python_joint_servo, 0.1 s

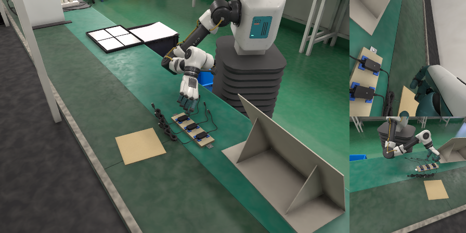R joints 1 43 137 16 -88 10, 422 -371 117, 8 -39 -92, 99 14 3, 28, tips 16 18 106, 16 77 108, 6 44 74, -10 40 65, -21 38 59. Torso joints 253. Base. Camera 1358 -432 810, -79 2 -61, 3 100 -1
arm.servo_j([0.023, 0.742, 2.391, 0.277, -1.539, 0.171])
arm.gripper.move(0.028)
arm.move_thumb(0.016, 0.018, 0.106)
arm.move_index(0.016, 0.077, 0.108)
arm.move_middle(0.006, 0.044, 0.074)
arm.move_ring(-0.010, 0.040, 0.065)
arm.move_little(-0.021, 0.038, 0.059)
torso.move(0.253)
base.move(0.000, 0.000, 0.000)

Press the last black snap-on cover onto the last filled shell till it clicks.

arm.servo_j([0.128, 0.674, 2.382, 0.226, -1.691, 0.159])
arm.gripper.move(0.027)
arm.move_thumb(0.016, 0.017, 0.106)
arm.move_index(0.016, 0.077, 0.107)
arm.move_ring(-0.010, 0.040, 0.066)
arm.move_little(-0.021, 0.039, 0.059)
